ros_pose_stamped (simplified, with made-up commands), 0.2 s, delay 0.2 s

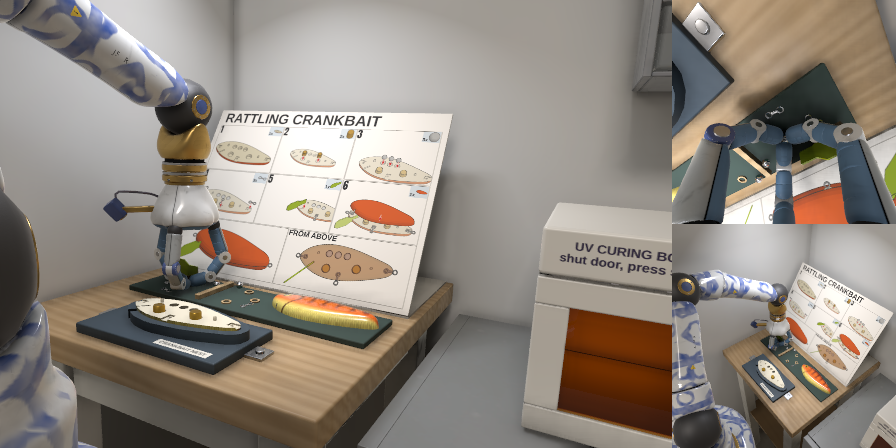R 510 -113 7, -1 0 -100, 94 -33 -1, 6, tips 0 -10 132, 10 6 132, -9 5 132. Camera -202 -135 229, 95 -26 -18, -26 -97 4
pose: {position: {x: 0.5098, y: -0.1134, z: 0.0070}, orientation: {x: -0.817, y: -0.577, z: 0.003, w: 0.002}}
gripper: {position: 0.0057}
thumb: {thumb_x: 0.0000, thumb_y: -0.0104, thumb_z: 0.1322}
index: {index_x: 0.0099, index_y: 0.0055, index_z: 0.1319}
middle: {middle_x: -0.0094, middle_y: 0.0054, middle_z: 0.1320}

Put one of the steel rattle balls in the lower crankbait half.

pose: {position: {x: 0.5032, y: -0.1128, z: 0.0274}, orientation: {x: -0.797, y: -0.604, z: 0.004, w: 0.002}}
gripper: {position: 0.0000}
thumb: {thumb_x: 0.0000, thumb_y: -0.0088, thumb_z: 0.1312}
index: {index_x: 0.0071, index_y: 0.0041, index_z: 0.1300}
middle: {middle_x: -0.0060, middle_y: 0.0039, middle_z: 0.1302}
